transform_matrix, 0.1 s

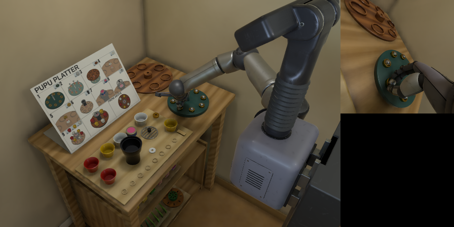R 546 -317 40, 0 0 -100, 35 -94 0, 16, tips 12 24 105, 20 53 105, 5 52 105, -9 36 47. Base. Camera -53 555 975, 44 -59 -68, -80 -60 0
matrix: 0.937 0.348 0.002 0.546 0.348 -0.937 0.001 -0.317 0.002 0.000 -1.000 0.040; gripper: 0.016; thumb: 0.012 0.024 0.105; index: 0.020 0.053 0.105; middle: 0.005 0.052 0.105; ring: -0.009 0.036 0.047
base: 0.000 0.000 0.000

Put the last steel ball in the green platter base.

matrix: 0.938 0.348 0.001 0.546 0.348 -0.938 0.002 -0.317 0.002 -0.001 -1.000 0.043; gripper: 0.031; thumb: 0.012 0.017 0.105; index: 0.020 0.060 0.105; middle: 0.005 0.062 0.106; ring: -0.009 0.035 0.050
